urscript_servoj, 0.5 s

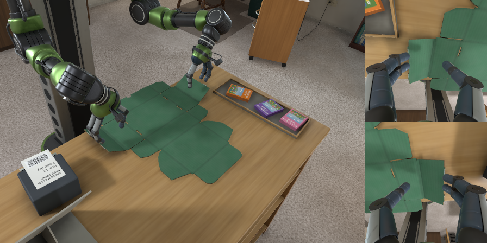R joints 9 11 96 45 -107 96, 535 -208 75, 1 5 -100, -2 -100 -5, 65, tips 0 -42 145, 12 41 146, -12 41 146. L joints 9 11 96 45 -107 96, 537 208 75, 1 -5 -100, 2 -100 5, 66, tips 0 42 146, 12 -41 147, -12 -41 147. Torso joints 692. Base. Camera 1100 -571 746, -45 57 -68, 73 68 9
servoj([0.1547, 0.1930, 1.6788, 0.7854, -1.8659, 1.6698]) # right
rq_move(123) # right
set_thumb([0.000, -0.042, 0.145]) # right
set_index([0.012, 0.041, 0.146]) # right
set_middle([-0.012, 0.041, 0.146]) # right
servoj([0.1533, 0.1984, 1.6729, 0.7851, -1.8683, 1.6694]) # left
rq_move(122) # left
set_thumb([0.000, 0.042, 0.146]) # left
set_index([0.012, -0.041, 0.147]) # left
set_middle([-0.012, -0.041, 0.147]) # left
set_torso([0.692])
set_base([0.000, 0.000, 0.0000])

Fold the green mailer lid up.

servoj([0.1546, 0.1947, 1.6741, 0.7851, -1.8645, 1.6686]) # right
rq_move(122) # right
servoj([0.1533, 0.1995, 1.6694, 0.7846, -1.8663, 1.6679]) # left
rq_move(121) # left
set_middle([-0.012, -0.041, 0.146]) # left
set_base([-0.001, 0.000, 0.0000])
